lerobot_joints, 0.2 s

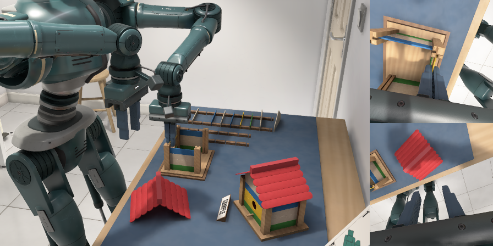R joints 127 54 -120 126 -72 79 -115, 356 -211 1079, 0 0 -100, 0 -100 0, 40. L joints 91 19 -108 112 -97 73 14, 347 24 928, 0 0 -100, -99 -17 0, 1. Torso joints 454. Base. Camera 813 -945 1513, -36 82 -44, 92 39 -1
{"right_j1.pos": 126.5, "right_j2.pos": 54.2, "right_j3.pos": -119.6, "right_j4.pos": 126.0, "right_j5.pos": -72.5, "right_j6.pos": 79.3, "right_j7.pos": -115.2, "right_grip.pos": 36, "left_j1.pos": 90.6, "left_j2.pos": 18.9, "left_j3.pos": -108.4, "left_j4.pos": 112.4, "left_j5.pos": -96.6, "left_j6.pos": 72.9, "left_j7.pos": 14.1, "left_grip.pos": 1, "t1.pos": 453.9, "forward.pos": 0.0, "left.pos": 0.0, "turn_left.pos": 0.0}

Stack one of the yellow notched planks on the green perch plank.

{"right_j1.pos": 126.5, "right_j2.pos": 54.1, "right_j3.pos": -119.6, "right_j4.pos": 126.0, "right_j5.pos": -72.5, "right_j6.pos": 79.3, "right_j7.pos": -115.2, "right_grip.pos": 36, "left_j1.pos": 88.3, "left_j2.pos": 18.4, "left_j3.pos": -110.1, "left_j4.pos": 111.0, "left_j5.pos": -99.3, "left_j6.pos": 71.3, "left_j7.pos": 14.1, "left_grip.pos": 0, "t1.pos": 453.9, "forward.pos": -0.1, "left.pos": 0.1, "turn_left.pos": 0.0}
